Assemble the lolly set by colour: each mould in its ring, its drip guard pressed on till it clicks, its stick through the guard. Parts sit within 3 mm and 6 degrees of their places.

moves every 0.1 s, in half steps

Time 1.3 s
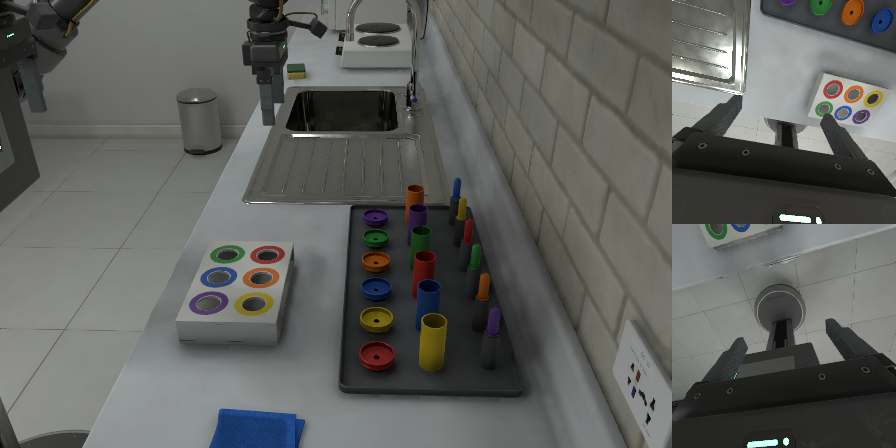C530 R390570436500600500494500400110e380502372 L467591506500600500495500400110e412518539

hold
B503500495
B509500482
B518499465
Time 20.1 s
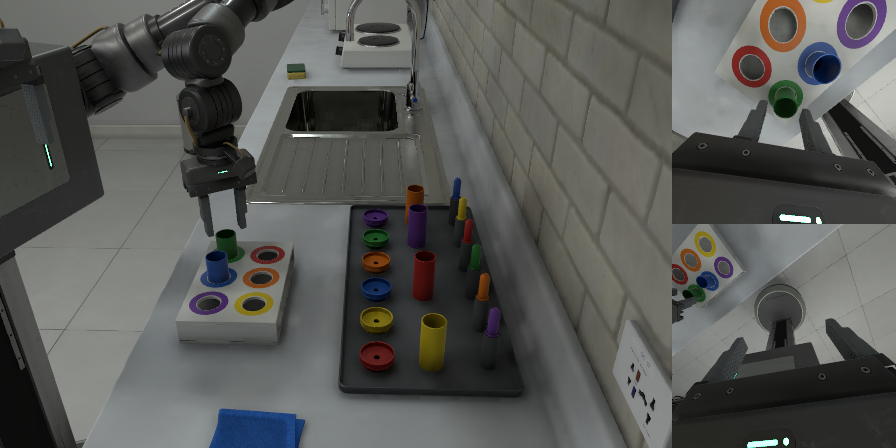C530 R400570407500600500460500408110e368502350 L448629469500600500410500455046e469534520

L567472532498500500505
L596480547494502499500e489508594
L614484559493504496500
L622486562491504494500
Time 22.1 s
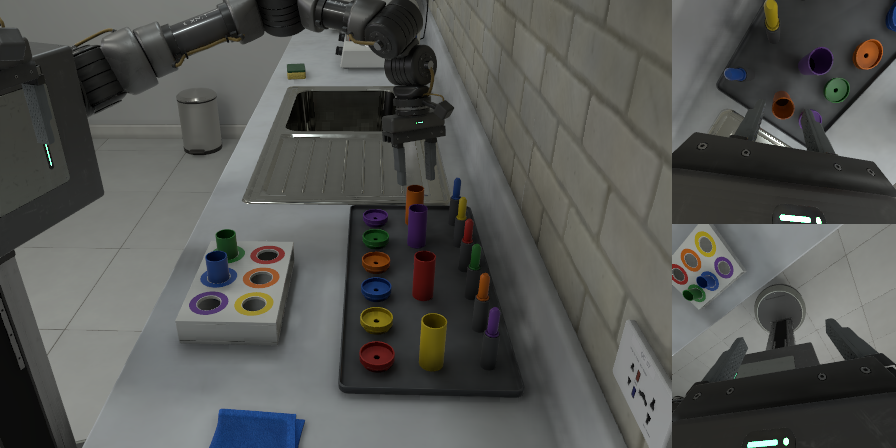C530 R400570407500600500460500408110e368502350 L533629511507598480407500463051e470550547

hold
hold
hold
L498514500
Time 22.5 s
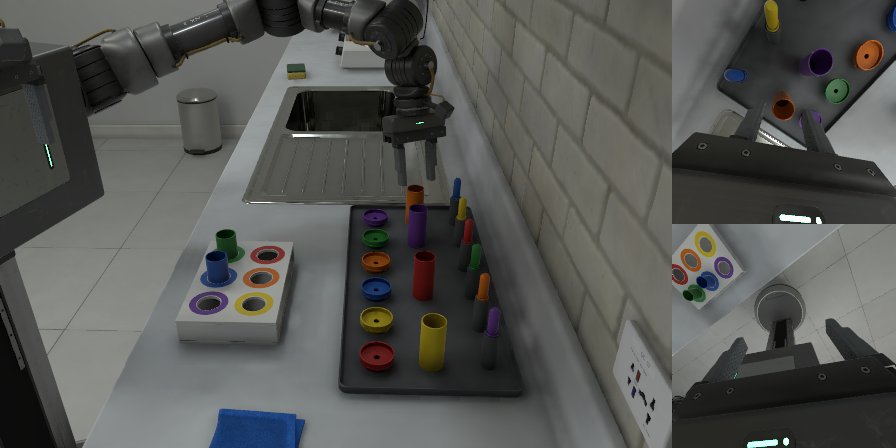C530 R400570407500600500460500408110e368502350 L534629511508598480407500463051e470550547

L498530500
L498542500e506536509
L500544500500500500480e509540506
L500534502e505530507
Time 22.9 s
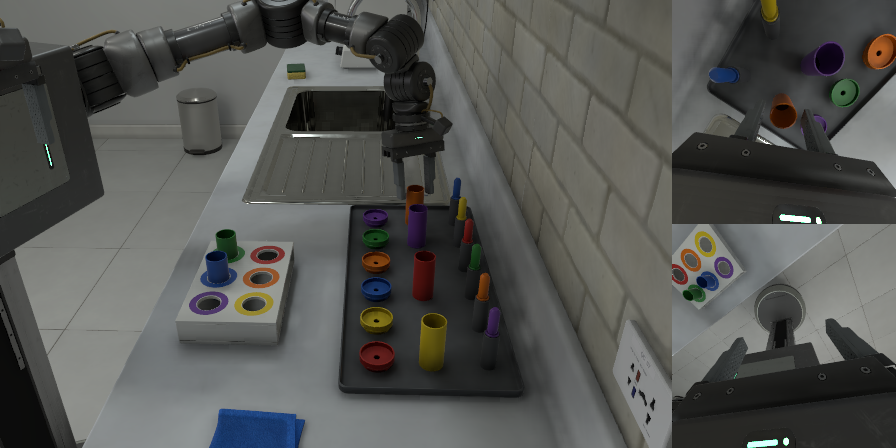C530 R400570407500600500460500408110e368502350 L533637511507598481407500463045e471556548

L500520500
hold
hold
L500504500
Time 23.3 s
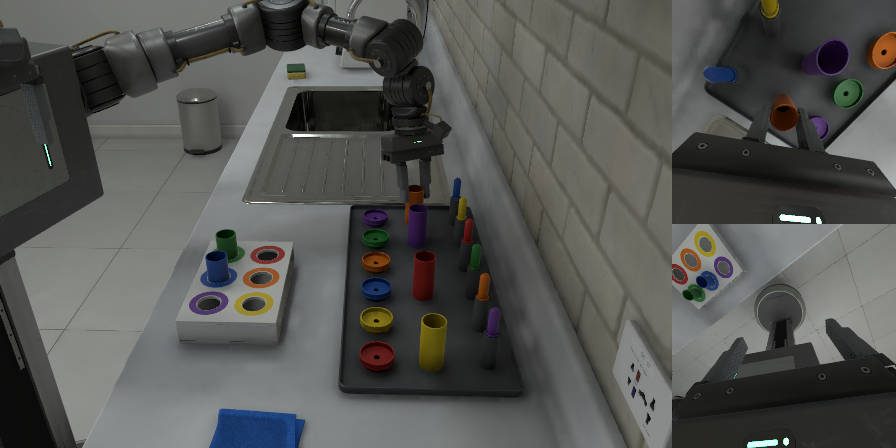C530 R399570407500600500460500408110e368502350 L533638511508598481407500463034e472558548

hold
hold
hold
hold
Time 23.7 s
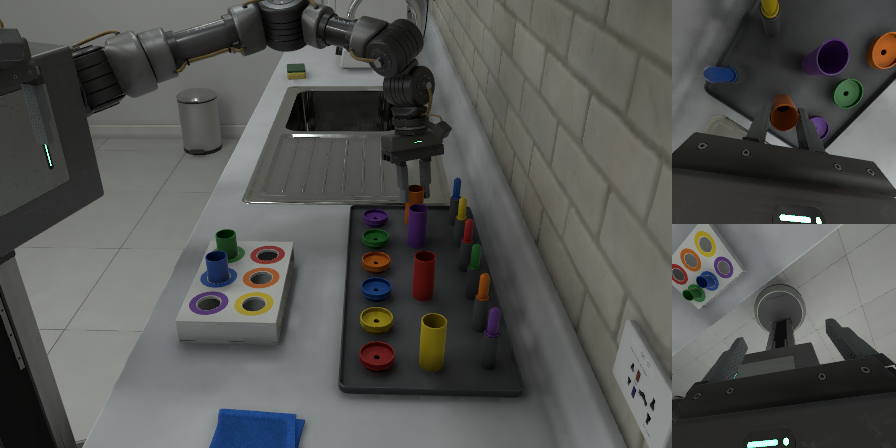C530 R400570407500600500460500408110e368502350 L533638511508598481407500463034e472558548

L500492500
L495480495
L474466476
L448460454
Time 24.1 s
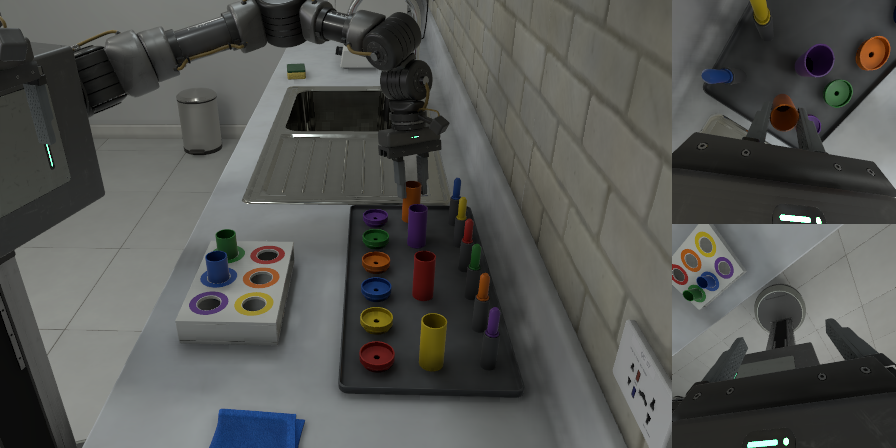C530 R400571407500600500460500408110e368502350 L532635509508598480407500463034e471556549

L424456433
L407458419
L400462412e491476504
L398464409e494468491
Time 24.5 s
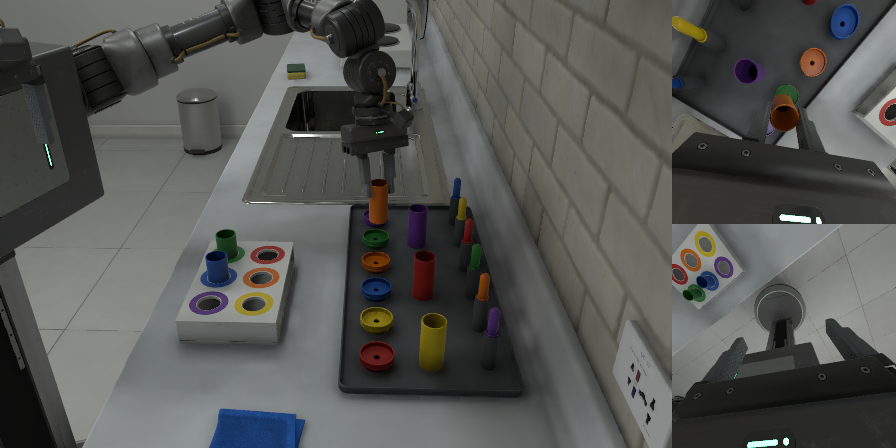C530 R400570407500600500460500408110e368502350 L512626492508598481407501463034e468552553

L398464409e499468477
L397464407e499456465
L397468409e500452453
L397468409e502454443
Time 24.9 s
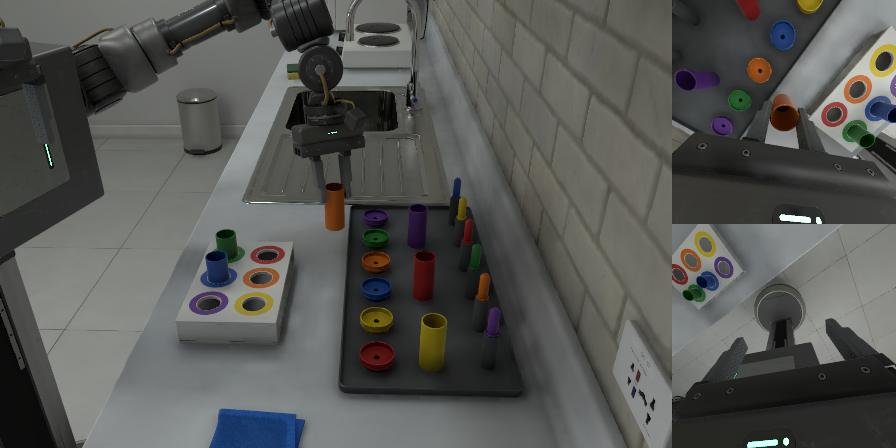C530 R400571407500600500460500408110e368502350 L491619474509598481407501463034e468543546

L395470406e504460433
L398472409e503462425
L404476414e502464421
L414484425e500470422
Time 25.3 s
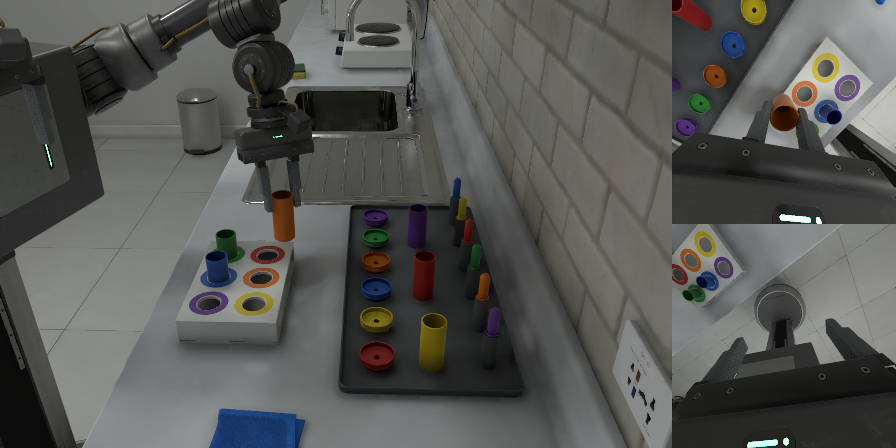C530 R400570407500600500460500408110e368502350 L472614456508598481407501463034e468535532

L435496441
L455508460
L477512481
L493514494
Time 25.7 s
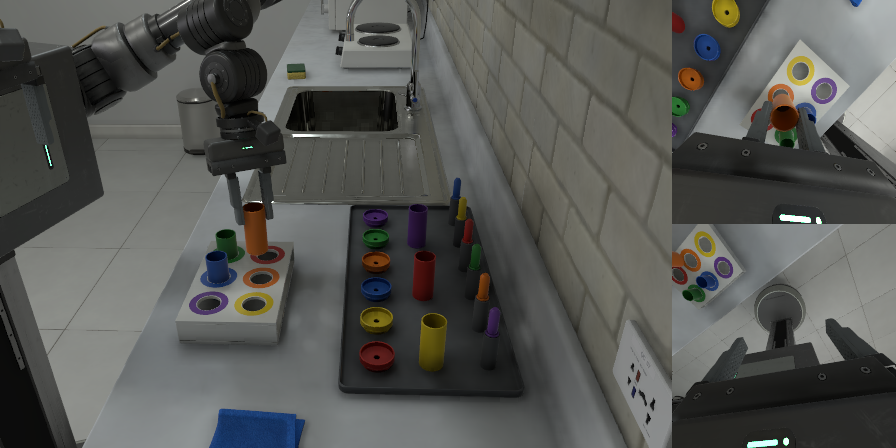C530 R400571407500600500460500408110e368502350 L463615449508598481407500463034e469533522

hold
hold
L500500500
hold
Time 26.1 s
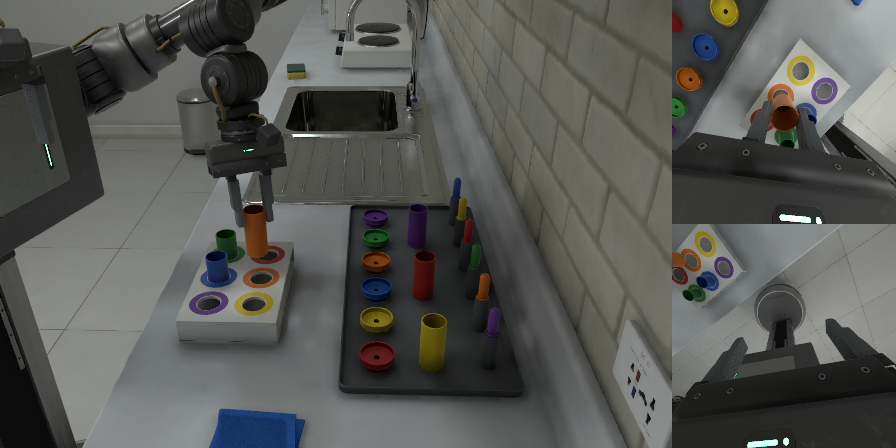C530 R400570407500600500460500408110e368502350 L463616449508598481407500463034e469534521

hold
L502516500
L502534500
L502552500
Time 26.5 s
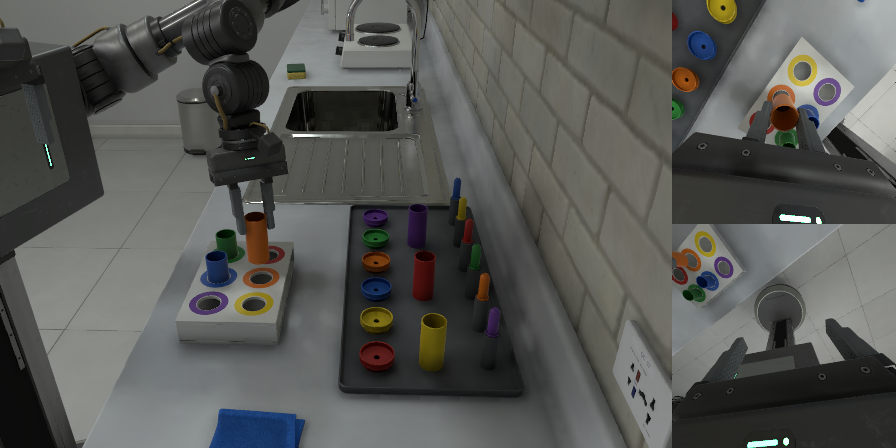C530 R400570407500600500460500408110e368502350 L464620449508598481407500463034e470536521

L502556500
L500550500
L498540500
L498540500e508522489
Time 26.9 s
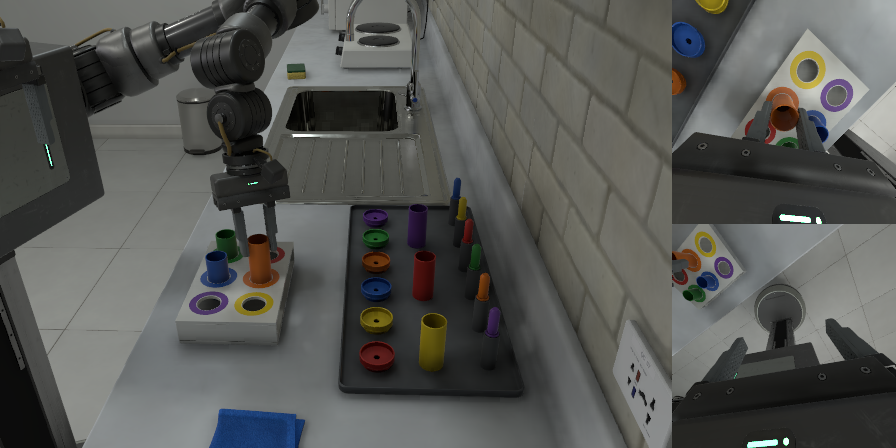C530 R400570407500600500460500408110e368502350 L464629449508598481407500463034e473543519

L500546502
L500540500
L500528500
L500512500
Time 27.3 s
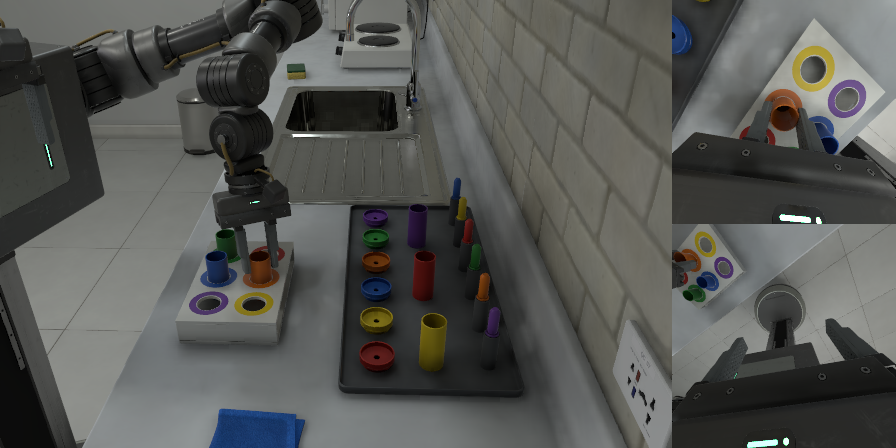C530 R400570407500600500460500408110e368502350 L464637449508598481407500463034e475548517

hold
hold
hold
hold
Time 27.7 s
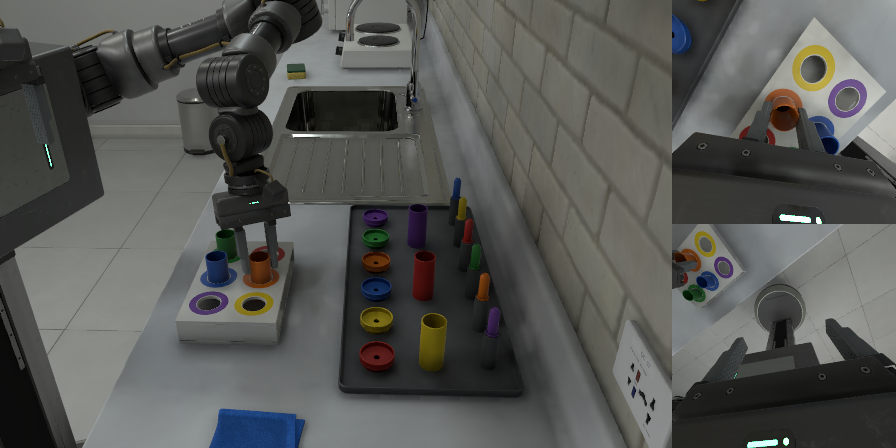C530 R400570407500600500460500408110e368502350 L464637449508598480407500463034e475548518

L500500500500500500512
hold
hold
hold
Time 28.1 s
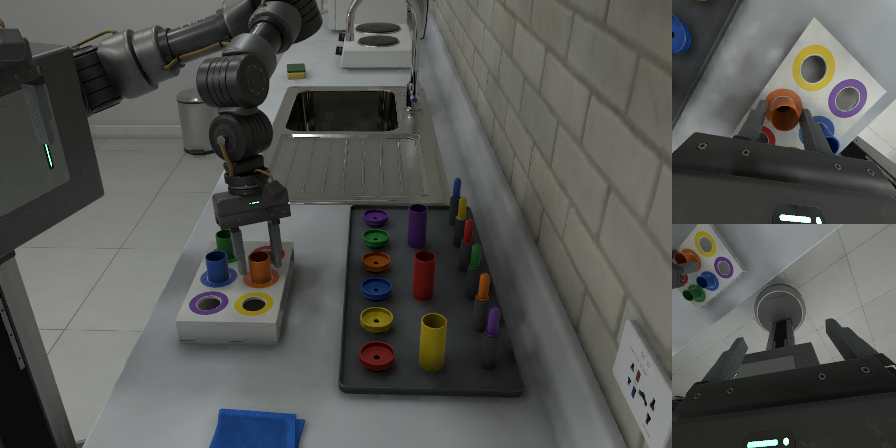C530 R400570407500600500460500408110e368502350 L464637449508598480407500463046e475548518

hold
hold
L500482500
L500464500
